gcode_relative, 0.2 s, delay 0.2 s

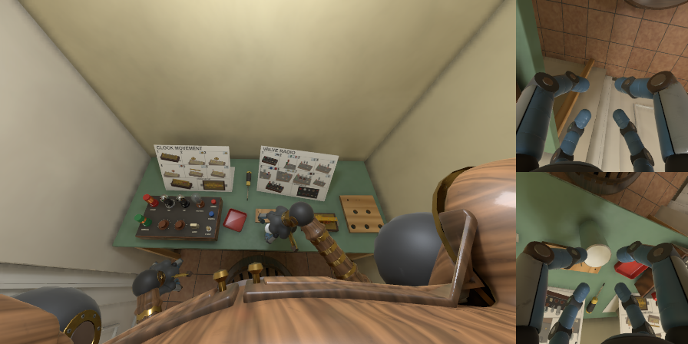R 314 -120 162, 17 26 -95, 55 78 31, 68, tips 0 -44 179, 43 0 179, 0 44 179, -43 0 178. L 212 390 35, 15 16 -98, -72 -66 -22, 59, tips 0 40 179, 39 0 179, 0 -39 179, -39 0 179. Base. Camera 98 -14 992, 53 -10 -84, -19 -98 0

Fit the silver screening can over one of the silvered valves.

T1 G91 G1 X-0.1 Y0.3 Z0.0 A0.0 B0.0 C0.0 S67.4
T2 G91 G1 X0.0 Y0.0 Z0.0 A0.0 B0.0 C0.0 S59.9
